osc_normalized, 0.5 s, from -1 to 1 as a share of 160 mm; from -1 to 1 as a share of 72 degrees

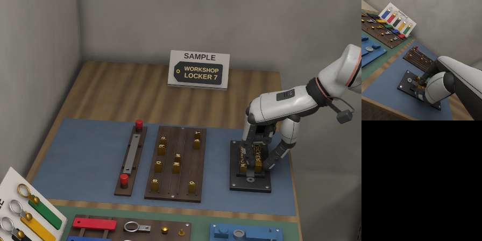R 490 -131 38, 15 5 -99, 95 28 16, 5, tips 23 47 176, 23 83 178, 9 64 90, -14 60 80, -31 59 73. Base. Camera 212 959 799, 34 -79 -51, -91 -41 3

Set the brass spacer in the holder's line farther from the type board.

[0.108, -0.039, 0.191, 0.000, 0.000, 0.000, 0.88, -0.001, 0.013, 0.006, -0.008, 0.010, 0.008, 0.001, 0.004, 0.009, 0.001, -0.009, 0.008, 0.000, 0.000, 0.000, 0.000, 0.000, 0.000]
